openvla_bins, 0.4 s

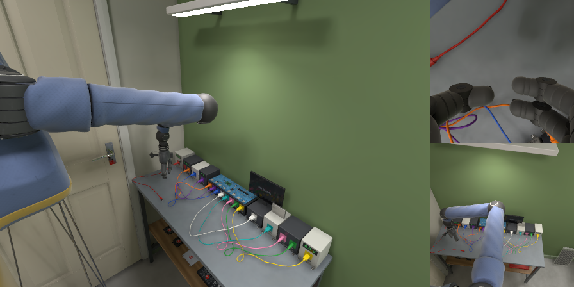R -306 195 1337, -2 91 42, -3 -42 91, 19, tips 0 -21 159, 15 20 160, -15 20 160. Base. Camera 814, 1 -91 -41

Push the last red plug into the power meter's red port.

131 160 56 126 200 160 31 128 128 128 128 128 128 128 128 128 128 128 128
